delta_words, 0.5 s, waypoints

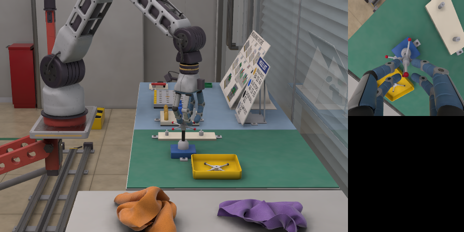R 50 532 1737, 0 100 0, 56 0 83, 22, tips 19 -19 146, 18 19 146, -18 19 146, -18 -19 146. Camera 1534, 0 29 96, 100 -1 0

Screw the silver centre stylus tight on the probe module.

R right 2 away 19 ccw 62 open 1t500500500i500501500m500500500r500500500
